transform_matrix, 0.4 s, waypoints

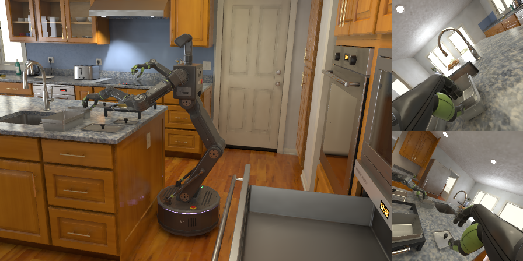R 563 -335 1171, 25 55 -80, 57 58 58, 35, tips 15 22 125, 24 71 126, 6 72 125, -10 40 66, -22 39 60. L 679 285 1002, 47 0 -88, -88 -1 -47, 19, tips 15 -30 124, 21 -64 125, 4 -63 125, -13 -64 121, -28 -66 109. Base. Camera -519 2397 1487, 19 -95 -27, -98 -20 2
right matrix: -0.783 0.572 0.246 0.563 0.597 0.580 0.554 -0.335 0.174 0.580 -0.796 1.171; gripper: 0.035; thumb: 0.015 0.022 0.125; index: 0.024 0.071 0.126; middle: 0.006 0.072 0.125; ring: -0.010 0.040 0.066; little: -0.022 0.039 0.060
left matrix: 0.006 -0.882 0.472 0.679 -1.000 -0.007 0.000 0.285 0.003 -0.472 -0.882 1.002; gripper: 0.019; thumb: 0.015 -0.030 0.124; index: 0.021 -0.064 0.125; middle: 0.004 -0.063 0.125; ring: -0.013 -0.064 0.121; little: -0.028 -0.066 0.109
base: 0.000 0.000 0.000

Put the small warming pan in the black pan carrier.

right matrix: -0.783 0.572 0.245 0.563 0.597 0.580 0.554 -0.335 0.174 0.580 -0.796 1.171; thumb: 0.015 0.021 0.125; index: 0.024 0.072 0.126; ring: -0.010 0.041 0.066; little: -0.021 0.039 0.059
left matrix: 0.006 -0.882 0.472 0.679 -1.000 -0.007 -0.001 0.285 0.004 -0.472 -0.882 0.985
